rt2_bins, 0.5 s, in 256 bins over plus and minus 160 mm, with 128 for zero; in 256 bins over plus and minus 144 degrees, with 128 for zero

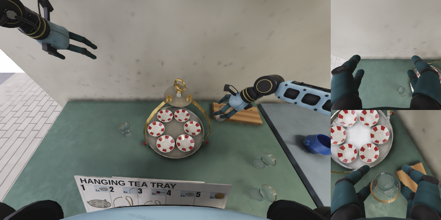R 500 -274 157, 21 36 -91, 87 -49 1, 68, tips 19 -42 131, 19 42 131, -19 26 133, -19 -27 133. L 579 328 410, 64 -1 -77, -1 -100 1, 108, tips 18 62 131, 19 -62 131, -19 -59 131, -19 59 131. Base. Head 0 52. Camera 128 0 637, 61 0 -79, 0 -100 0

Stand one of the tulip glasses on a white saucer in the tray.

0 146 144 125 125 128 136 100 128 128 128 128 128 128 128 128 128 128 128 128 128 128 128 128 128 128 9 128 128 128 128 128 128 128 128 128 128 128 128 128 128 128 128 128
